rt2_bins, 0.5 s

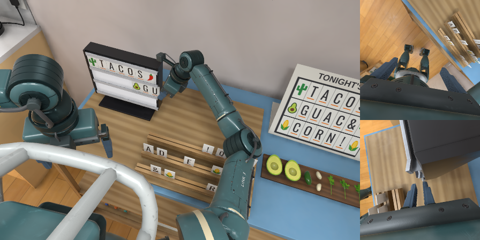R 621 -248 170, 23 39 -89, 85 -52 -1, 16. L 289 -7 379, 0 0 -100, 0 -100 0, 110. Base. Camera 15 -125 832, 57 -19 -80, -24 -97 7

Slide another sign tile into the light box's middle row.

0 119 123 128 128 128 128 217 128 128 128 128 128 128 0 128 128 128
